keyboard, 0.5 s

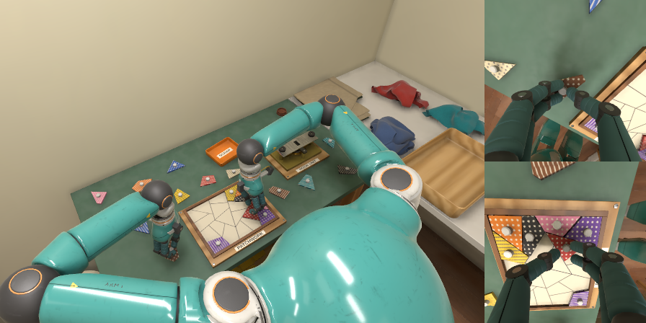R 23 829 580, 3 100 -4, 62 -5 -79, 14, tips 0 -16 145, 12 15 146, -12 16 146. L -209 821 431, -2 100 -4, 42 5 91, 4, tips 0 10 144, 12 -11 146, -12 -11 146. Base. Camera 882, -1 73 68, 100 1 0

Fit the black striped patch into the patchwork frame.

R> d100 r14 w53 e19 thumb 0 -1 0 L> d70 r9 w34 q16 x4
